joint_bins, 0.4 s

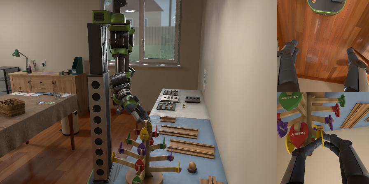R joints 83 16 109 18 -76 -146, 264 -744 1044, 63 -6 -77, 15 99 4, 1, tips 0 -10 144, 12 8 147, -12 8 146. L joints 88 -27 133 -41 -103 -99, 16 421 887, 0 0 -100, -100 0 0, 126, tips 0 75 145, 12 -74 147, -12 -74 147. Torso joints 665. Base. Camera 273 -1616 1404, -5 97 -24, 100 5 0

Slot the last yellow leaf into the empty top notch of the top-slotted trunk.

134 130 138 131 117 126 17 128 125 128 128 132 128 128 131 128 128 128 128 128 128 128 255 128 128 128 128 128 128 128 128 128 128 128 128 128
